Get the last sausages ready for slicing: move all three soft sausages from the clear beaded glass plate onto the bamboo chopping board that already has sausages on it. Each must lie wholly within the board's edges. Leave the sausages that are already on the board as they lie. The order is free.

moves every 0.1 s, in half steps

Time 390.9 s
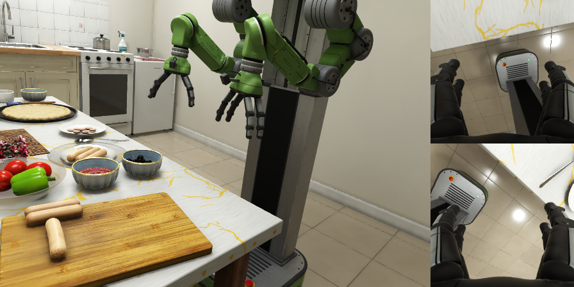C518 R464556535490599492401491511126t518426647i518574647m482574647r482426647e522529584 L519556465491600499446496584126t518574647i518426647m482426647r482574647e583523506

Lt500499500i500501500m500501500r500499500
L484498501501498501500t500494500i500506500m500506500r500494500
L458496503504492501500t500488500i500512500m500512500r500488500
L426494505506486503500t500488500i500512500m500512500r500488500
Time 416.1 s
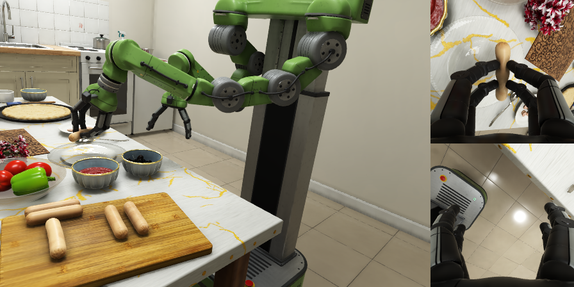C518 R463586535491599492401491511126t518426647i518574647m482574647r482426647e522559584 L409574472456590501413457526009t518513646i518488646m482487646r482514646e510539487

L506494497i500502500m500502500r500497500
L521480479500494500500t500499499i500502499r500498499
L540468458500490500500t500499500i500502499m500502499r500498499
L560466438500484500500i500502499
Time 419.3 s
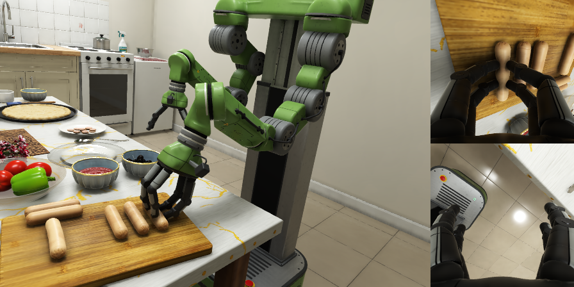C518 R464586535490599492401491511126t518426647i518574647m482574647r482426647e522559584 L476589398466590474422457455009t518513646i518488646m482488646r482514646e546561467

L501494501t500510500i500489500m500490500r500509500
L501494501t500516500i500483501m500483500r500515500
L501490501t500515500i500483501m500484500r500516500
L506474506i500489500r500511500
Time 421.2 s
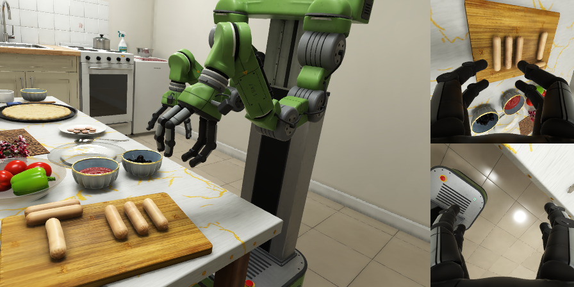C518 R464586535490599492401491511126t518426647i518574647m482574647r482426647e522559584 L484559404466590474422457455045t518531647i518469647m482469647r482531646e545550465

hold
hold
hold
hold
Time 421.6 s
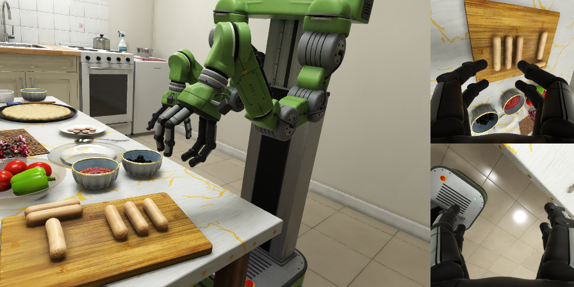C518 R464586535490599492401491511126t518426647i518574647m482574647r482426647e522559584 L484559404466590474422457455045t518531647i518469647m482469647r482531646e545550465

hold
hold
hold
hold
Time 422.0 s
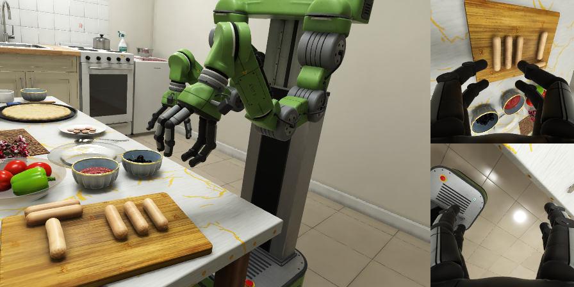C518 R464586535490599492401491511126t518426647i518574647m482574647r482426647e522559584 L484559404466590474422457455045t518531647i518469647m482469647r482531646e545550465

done
